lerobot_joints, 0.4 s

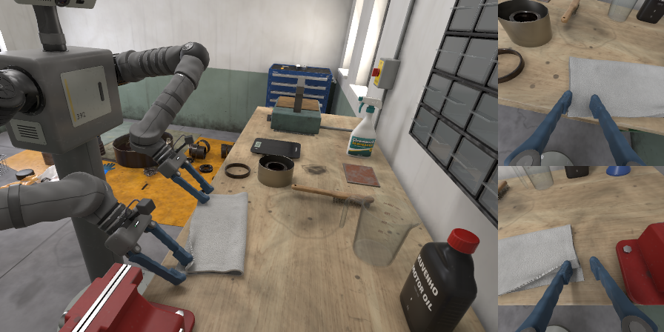R joints 38 75 -52 122 -157 58 35, 569 -359 27, 72 9 -68, 13 -99 0, 38. L joints 105 -5 -123 110 -157 95 103, 519 -67 27, 72 6 -69, 9 -100 1, 38. Camera 780 -753 520, -16 87 -47, 98 21 6
{"right_j1.pos": 38.1, "right_j2.pos": 75.0, "right_j3.pos": -52.5, "right_j4.pos": 122.1, "right_j5.pos": -157.2, "right_j6.pos": 58.4, "right_j7.pos": 34.8, "right_grip.pos": 30, "left_j1.pos": 105.4, "left_j2.pos": -5.1, "left_j3.pos": -122.8, "left_j4.pos": 109.5, "left_j5.pos": -156.6, "left_j6.pos": 95.0, "left_j7.pos": 103.4, "left_grip.pos": 30}

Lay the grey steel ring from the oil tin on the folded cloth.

{"right_j1.pos": 35.5, "right_j2.pos": 81.4, "right_j3.pos": -51.5, "right_j4.pos": 127.3, "right_j5.pos": -156.6, "right_j6.pos": 55.9, "right_j7.pos": 38.7, "right_grip.pos": 30, "left_j1.pos": 107.5, "left_j2.pos": -6.4, "left_j3.pos": -121.5, "left_j4.pos": 114.4, "left_j5.pos": -156.2, "left_j6.pos": 99.1, "left_j7.pos": 105.4, "left_grip.pos": 30}
